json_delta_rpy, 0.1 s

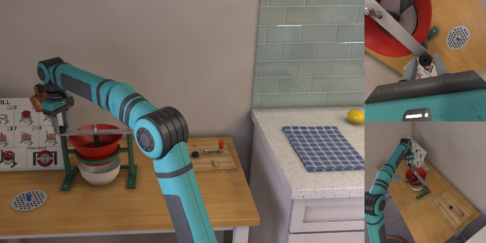R 711 427 232, 0 0 -100, -76 65 -1, 40. Camera -682 284 902, 88 -20 -44, -23 -97 0

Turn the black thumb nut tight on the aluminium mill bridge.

{"arm": {"rotation": {"roll": -0.1, "pitch": 0.0, "yaw": 12.0}}}
